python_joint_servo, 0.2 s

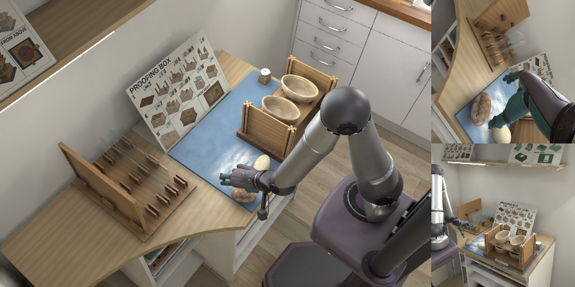R joints -41 29 -5 137 43 -34 -40, 409 157 124, 23 -28 -93, 90 43 9, 96, tips 15 -11 123, 23 105 124, 6 106 125, -10 40 66, -22 39 60. Torso joints 812. Base. Camera 37 675 1283, 39 -42 -82, -74 -67 -1
arm.servo_j([-0.715, 0.511, -0.080, 2.389, 0.746, -0.591, -0.693])
arm.gripper.move(0.096)
arm.move_thumb(0.015, -0.011, 0.123)
arm.move_index(0.023, 0.105, 0.124)
arm.move_middle(0.006, 0.106, 0.125)
arm.move_ring(-0.010, 0.040, 0.066)
arm.move_little(-0.022, 0.039, 0.060)
torso.move(0.812)
base.move(0.000, 0.000, 0.000)

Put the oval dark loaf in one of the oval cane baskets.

arm.servo_j([-0.975, 0.592, -0.125, 2.363, 1.102, -0.753, -1.063])
arm.move_ring(-0.010, 0.040, 0.065)
arm.move_little(-0.022, 0.039, 0.059)
torso.move(0.813)
